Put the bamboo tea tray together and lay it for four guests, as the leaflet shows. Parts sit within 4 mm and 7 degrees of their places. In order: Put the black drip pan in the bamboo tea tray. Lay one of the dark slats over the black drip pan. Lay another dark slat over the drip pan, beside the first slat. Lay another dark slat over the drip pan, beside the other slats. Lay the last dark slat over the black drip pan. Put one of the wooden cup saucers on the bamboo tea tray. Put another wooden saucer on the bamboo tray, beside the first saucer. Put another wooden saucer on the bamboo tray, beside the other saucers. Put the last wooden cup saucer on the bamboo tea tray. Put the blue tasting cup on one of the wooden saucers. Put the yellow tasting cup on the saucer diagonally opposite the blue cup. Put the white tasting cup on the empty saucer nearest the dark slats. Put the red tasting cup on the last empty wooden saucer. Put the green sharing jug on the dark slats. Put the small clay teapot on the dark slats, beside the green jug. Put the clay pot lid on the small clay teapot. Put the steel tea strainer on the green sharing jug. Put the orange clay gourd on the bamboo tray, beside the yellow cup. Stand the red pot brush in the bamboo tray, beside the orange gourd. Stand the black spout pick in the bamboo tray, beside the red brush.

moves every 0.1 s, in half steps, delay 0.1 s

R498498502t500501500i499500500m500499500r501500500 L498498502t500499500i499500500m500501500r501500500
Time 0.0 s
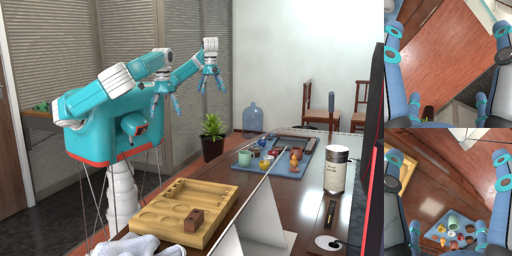C515 R473569577500600500559500581126t500427623i572500623m500572623r428500623e442530513 L522563653499600499442499419126t500573623i573500623m500427623r427500623e510533720

Rt500509500i491500500m500491500r509500500 L506502501500490500500t500491500i491500500m500509500r509500500
Rt500512500i488500500m500488500r512500500 L518510504500476500500t500488500i488500500m500512500r512500500
R500498500t500511500i489500500m500489500r511500500 L529520506500458500500t500489500i489500500m500511500r511500500
Rt500508499i490500499m500490499r510500499 L539528508500444500500t500492500i489500500m500511500r511500500
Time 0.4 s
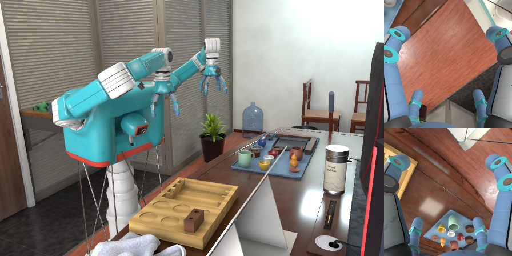C515 R472569577500600500559500581109t500439623i561500624m500561624r439500624e442530513 L526565654499600499457499410110t500562623i562500623m500438623r438500623e510534720

Rt500506500i489500500m500489500r511500500 L544532507500438498500t500494500i489500500m500511500r511500500
Rt500505500i489500500m500489500r511500500 L545532507500436498500t500495500i489500500m500511500r511500500
Rt500506500i488500500m500488500r512500500 L545532509498434498500t500495500i489500500m500511500r511500500
Rt500507500i489500500m500489500r511500500 L545532509500434498500t500494500i489500500m500511500r511500500
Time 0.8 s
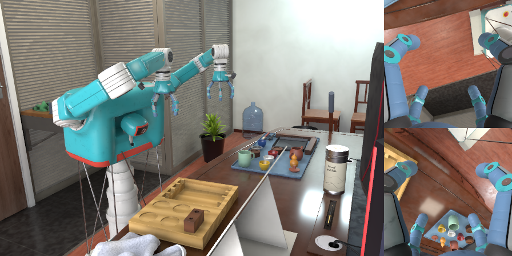C515 R473569577500600500559500581090t500446623i549500623m500549623r451500623e442530513 L536573655500600499505499400091t500555624i549500623m500451623r451500623e511536721

Rt500508500i489500500m500489500r511500500 L545532509500436500500t500492500i489500500m500511500r511500500
Rt500508500i488500500m500488500r512500500 L545532507500436500500t500492500i488500500m500512500r512500500
Rt500508500i490500500m500490500r510500500 L545532509500436498500t500491500i488500500m500512500r512500500
Rt500508500i495500500m500495500r505500500 L543530509500436498500t500492500i488500500m500512500r512500500
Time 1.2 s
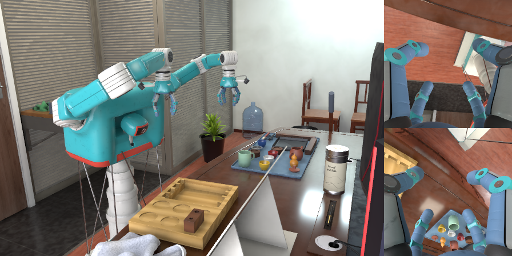C515 R473569577500600500559500581067t500455623i536500624m500536624r464500624e442530513 L546581657500600500551500414069t500545624i537500624m500464624r463500624e512536719

Rt500512500i496500500m500496500r504500500 L543530509498436498500t500489500i487500500m500513500r513500500
Rt500504499i493500498m500493498r507500498 L545532507500436498500t500488500i492500500m500508500r508500500
Rt500513497i478500493m500478493r522500493 L545532509500436498500t500487499i494500499m500506499r506500499e511490484
Rt500503499i497500499m500497499r503500499 L543532509500436498500t500487499i496500499m500504499r504500499
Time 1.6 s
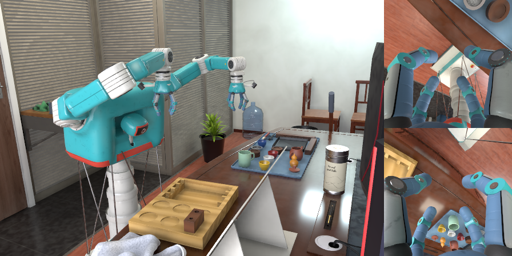C515 R473569577500600500559500581049t500465622i527500622m500527622r473500622e442530513 L556588658500600500586500449044t500532624i525500624m500475624r475500624e515535717

Rt500512497i489500496m500489496r511500496 L543530509498436498500t500495498i491500497m500509497r509500497
Rt500499501i511500503m500511503r489500503 L543532509500434500500t500489495i478500490m500522490r522500490
Rt500498502 L544532507500434500500t500499500i498500500m500502500r502500500
Rt500495502 L544532507500436498500t500491497i491500496m500509496r509500496
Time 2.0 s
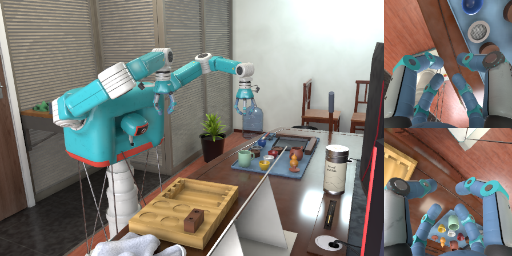C515 R473569577500600500559500581044t500470622i527500622m500527622r473500622e442530513 L566596660500600500600500496019t500521620i511500618m500489618r489500618e518534713

L543530509500436498500t500502503i511500505m500489505r489500505
L543530509498436498500t500499500i500500501m500500501r500500501
L544532507498436498500t500503503i509500504m500491504r491500504e523510476
L544532507500436500500e524512474
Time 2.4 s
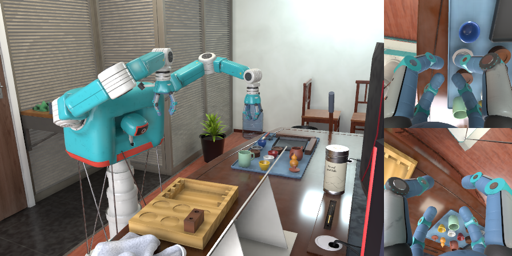C515 R473569577500600500559500581051t500468623i532500623m500532623r468500623e442530513 L576603662500600500590500544024t500521622i517500622m500483622r483500622e523535707

L543532509500436500500
L544530507500436498500
L544530507500436498500
L544530507498436498500
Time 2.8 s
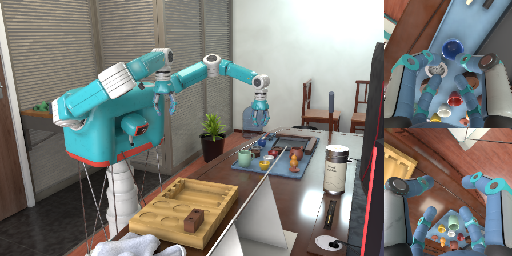C515 R473569577500600500559500581051t500468623i532500623m500532623r468500623e442530513 L586611663500600501559500581030t500522623i522500623m500478623r478500623e528537700

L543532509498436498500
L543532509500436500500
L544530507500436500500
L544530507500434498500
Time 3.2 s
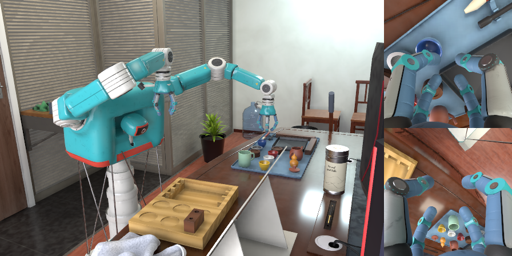C515 R473569577500600500559500581051t500468623i532500623m500532623r468500623e442530513 L596618665499600500513500599030t500522623i522500623m500478623r478500623e534542692

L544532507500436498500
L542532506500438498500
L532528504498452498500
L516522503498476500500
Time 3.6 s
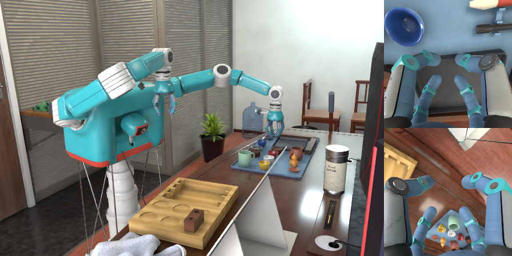C515 R473569577500600500559500581051t500468623i532500623m500532623r468500623e442530513 L605626666500600500469500595030t500522623i522500623m500478623r478500623e538550683

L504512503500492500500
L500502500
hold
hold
